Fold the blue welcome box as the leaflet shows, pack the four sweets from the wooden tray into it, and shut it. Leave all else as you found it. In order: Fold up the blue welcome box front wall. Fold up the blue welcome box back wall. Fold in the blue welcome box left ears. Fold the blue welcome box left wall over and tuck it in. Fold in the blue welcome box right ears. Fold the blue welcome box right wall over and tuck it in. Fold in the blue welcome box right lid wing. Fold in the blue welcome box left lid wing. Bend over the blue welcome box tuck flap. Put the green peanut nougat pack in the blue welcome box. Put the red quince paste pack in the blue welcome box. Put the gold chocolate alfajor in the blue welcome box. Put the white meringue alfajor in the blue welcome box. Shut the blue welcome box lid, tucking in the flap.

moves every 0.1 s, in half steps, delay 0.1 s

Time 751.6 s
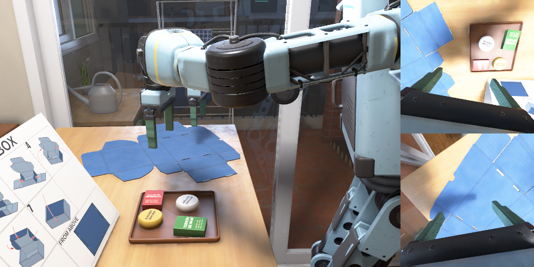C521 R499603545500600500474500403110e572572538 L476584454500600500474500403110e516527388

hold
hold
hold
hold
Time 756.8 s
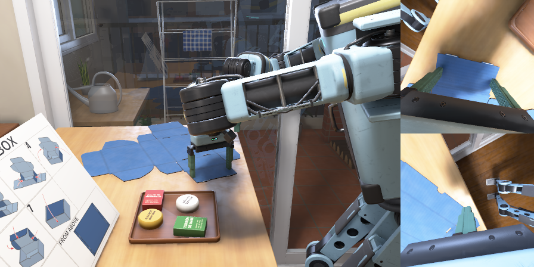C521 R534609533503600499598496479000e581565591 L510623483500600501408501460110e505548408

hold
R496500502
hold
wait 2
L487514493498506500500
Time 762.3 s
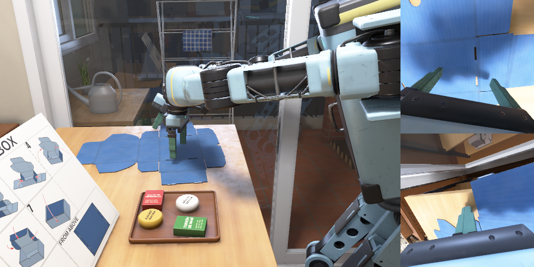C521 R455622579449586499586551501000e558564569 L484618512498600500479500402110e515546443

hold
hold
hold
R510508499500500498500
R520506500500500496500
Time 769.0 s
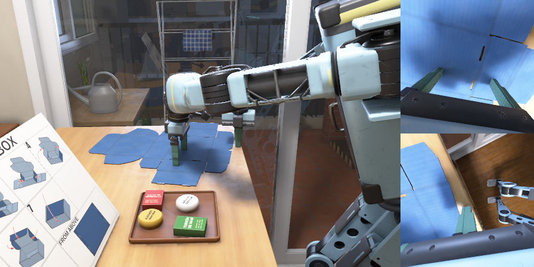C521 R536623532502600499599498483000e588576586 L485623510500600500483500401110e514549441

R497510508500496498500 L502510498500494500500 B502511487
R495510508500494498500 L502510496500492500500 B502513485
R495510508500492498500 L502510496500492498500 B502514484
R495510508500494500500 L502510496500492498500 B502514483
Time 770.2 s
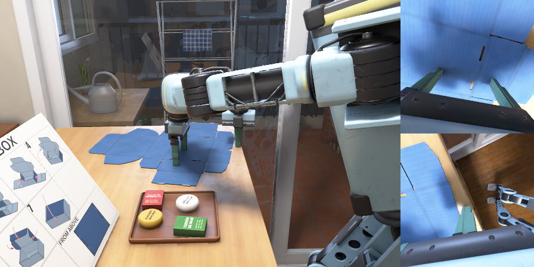C521 R536623532502600500599498483000e596574577 L485623510500600500484500401110e504549438

L500510502
R500510502500500498500
hold
hold
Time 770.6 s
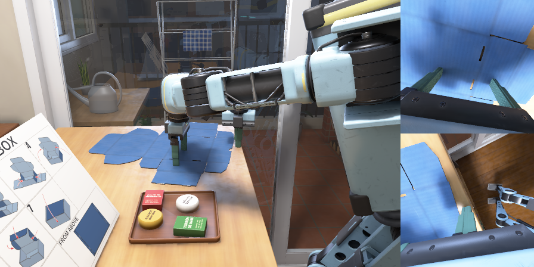C521 R536623532502600500598498483000e596574577 L485623510500600500484500401110e504549438

R489500509 L498516502
R479498514500498500500 L498530502
R473498512 L498532502
R477500508
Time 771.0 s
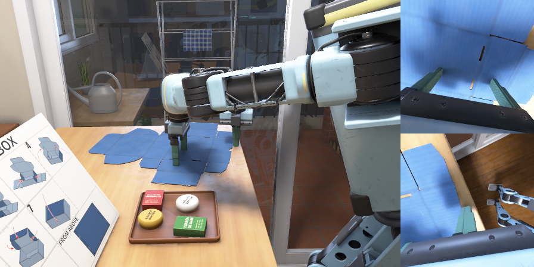C521 R533623533503600500599497484000e594573577 L485623510500600500484500401110e504549438

R480498506
R482492505
R484484503
R484476501
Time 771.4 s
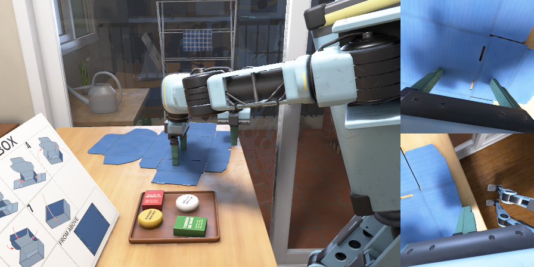C521 R532622534504600500599496484000e593573577 L485623510499600500485500401110e504549438

R484476501498500506500
R484476499499500508500
R482476501501500510500
R484476499501500510500
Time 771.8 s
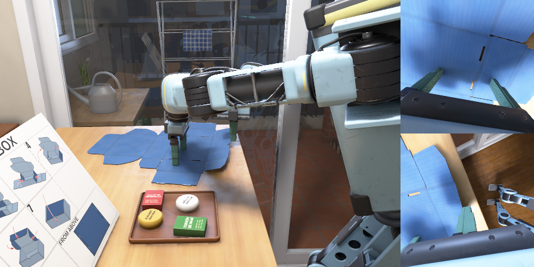C521 R531617534501600500599499484000e593572578 L485623510499600500485500401110e504549438

R502486498501500510500
R522500494501500510500
R524530496501500510500
R508548501501500510500
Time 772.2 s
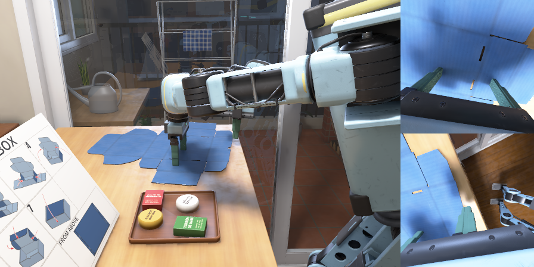C521 R534618533494600501598506484000e598572579 L485623510500600500485500401110e504549438

R486534505501500510500
R470510506501500508500
R472492504500500506500
R480482504500500506500
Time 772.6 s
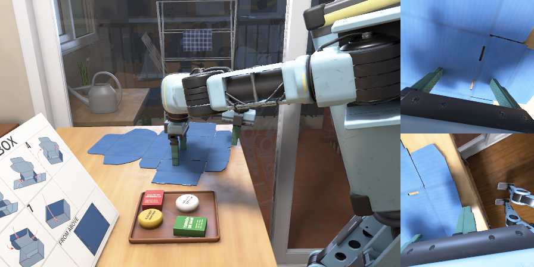C521 R532622534489599502598512484000e599573579 L485623510499600500485500401110e504549438

R478474506499500508500
R482472505496498506500
R480472506496498504500
R478474506496500504500
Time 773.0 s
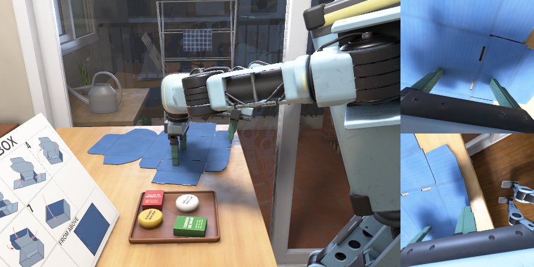C521 R528615534483599500597516484000e598571580 L485623510500600500485500401110e504549438

R474476506494500502500
R468474506492498503500
R462478507490498503500
R457484509490498505500
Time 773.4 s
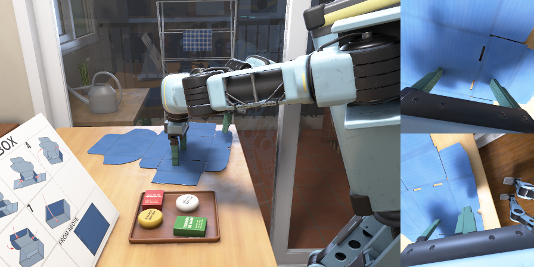C521 R522610535481598495597518484000e595570580 L485623510500600500485500401110e504549438

R451490512490498507500
R449498510488498507500
R449510510487496509500
R453518512489496511500
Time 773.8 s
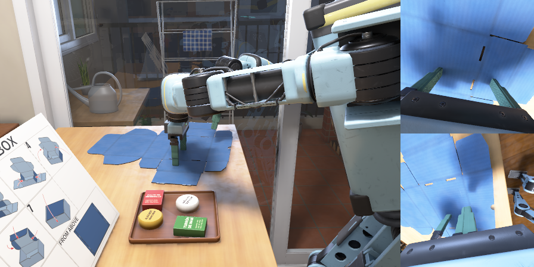C521 R511609537476596486596522484000e592570578 L485623510500600500485500401110e504549438

R459526509491498511500
R464532507491498511500
R472534506493498511500
R480532506495498510500
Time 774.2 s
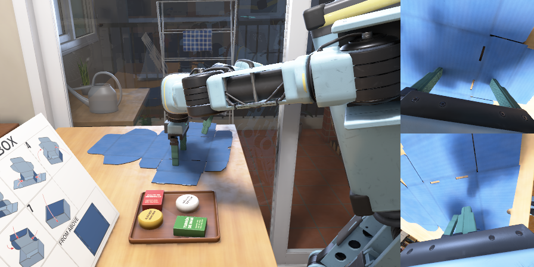C521 R504615538469593480595529484000e592573576 L485623510500600500485500401110e504549438

R486528505496498506500
R490524503
R492522503
R494520502
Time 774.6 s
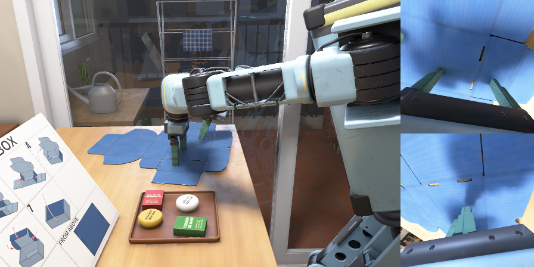C521 R502620539466591478594531485000e593575575 L485623510500600500485500401110e504549438

R496512502
R496506502
R496504502
hold
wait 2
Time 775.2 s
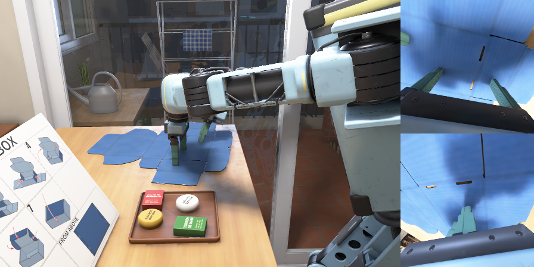C521 R502621539466591478594531485000e593575575 L485623510500600500485500401110e504549438

hold
R494504504
hold
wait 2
R502476504502500494500
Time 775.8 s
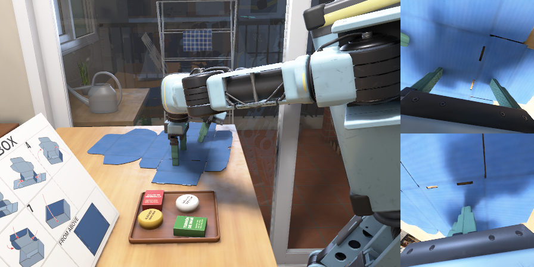C521 R501621539466591478594531485000e592575575 L485623510500600500485500401110e504549438

R508448503505502488500
R512430505509502485500
R520428504511502481500
R534436501510502479500
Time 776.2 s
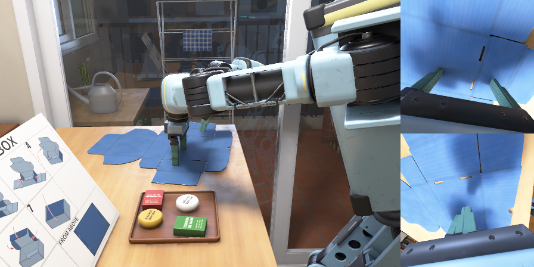C521 R505607540475596484596522485000e588569577 L485623510500600500485500401110e504549438

R550452494510502479500
R569474489510502479500
R583492484510502479500
R587504483510502479500e519488517
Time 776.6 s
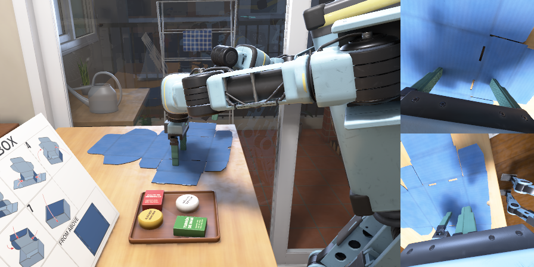C521 R520600537489599493598509485000e588565579 L485623510500600500485500401110e504549438

R583510482510502479500e517478519
R567528487509502483500e517488513
R547548490505502488500
R526570494501500492500
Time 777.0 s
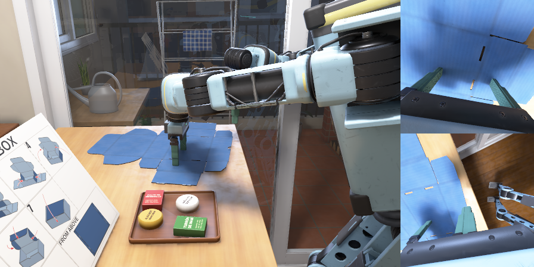C521 R535605534501600499599499484000e592564582 L485623510500600500485500401110e504549438

R508578499
R500570502500500498500
R496554502
R496540500
